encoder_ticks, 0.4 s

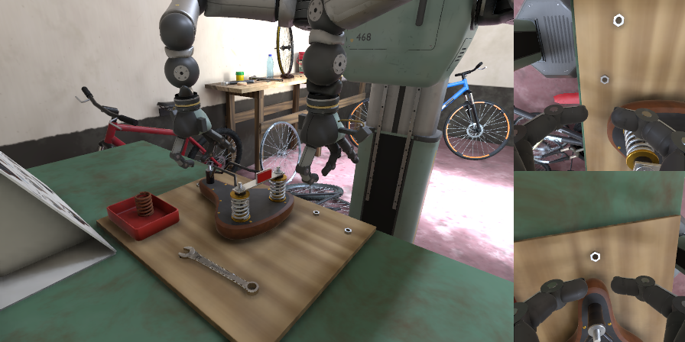R joints 102 58 -119 111 -73 3 -34, 443 -332 77, -9 1 -100, -99 8 9, 21, tips 0 -20 129, 23 103 129, 0 18 130, -23 102 129. L joints 100 7 -108 113 -69 8 8, 368 -19 103, -10 0 -100, 99 -11 -10, 21, tips 0 20 129, 23 -103 129, 0 -18 131, -23 -103 129. Torso joints 763. Base. Camera 891 248 368, -70 -59 -40, -65 76 0
3205,2714,696,3314,1218,2081,1659,21,0,-20,129,23,103,129,0,18,130,-23,102,129,3183,2128,814,3328,1261,2137,2142,21,0,20,129,23,-103,129,0,-18,131,-23,-103,129,763,0,0,2048

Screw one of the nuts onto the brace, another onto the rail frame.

3205,2714,696,3315,1218,2080,1660,21,0,-21,128,23,103,130,0,19,130,-23,102,129,3151,2124,791,3313,1275,2108,2139,21,0,20,129,23,-103,129,0,-18,131,-23,-103,129,763,0,0,2048
